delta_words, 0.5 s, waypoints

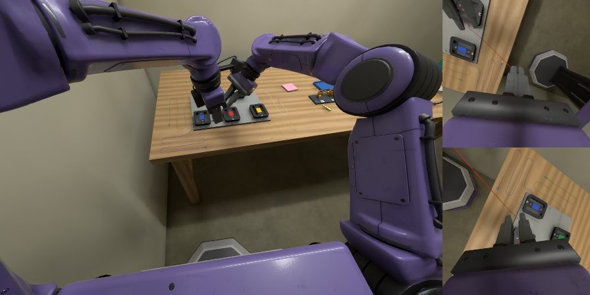R 23 361 508, -55 83 -7, -64 -36 68, 16. L -12 314 361, 17 98 13, 36 6 -93, 3. Camera 537, 0 79 61, 100 0 0

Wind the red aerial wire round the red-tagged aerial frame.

R left 4 down 12 near 14 tipaway 8 ccw 20 L right 0 close 3
